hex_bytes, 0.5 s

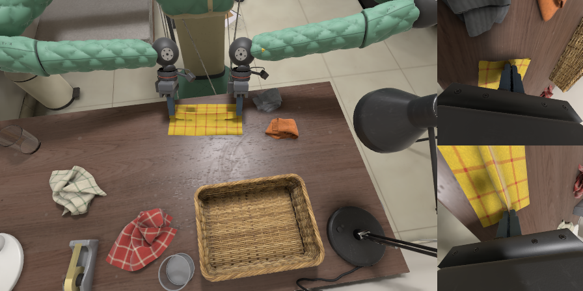R -184 710 446, -2 82 -58, -2 -58 -82, 2. L 67 710 444, -2 82 -57, -2 -57 -82, 2. Base. Camera 740, -1 92 40, 100 1 0

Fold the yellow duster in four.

7FE7E882B800800800FFF8047EA827800800800FCB800800800
